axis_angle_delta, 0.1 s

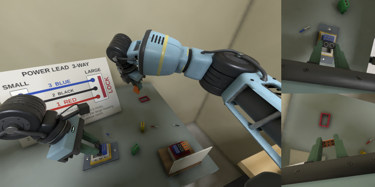R 646 -140 159, 30 -35 -89, -85 -53 -8, 27. L 441 70 77, 1 -46 -89, -100 -1 0, 27. Base. Camera 229 -26 421, 77 -24 -59, -30 -95 0

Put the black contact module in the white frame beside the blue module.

right position: 0.0 0.0 0.0; gripper: 2.2
left position: 0.0 0.0 -0.5; gripper: 2.3
base: 0.0 0.0 0.0
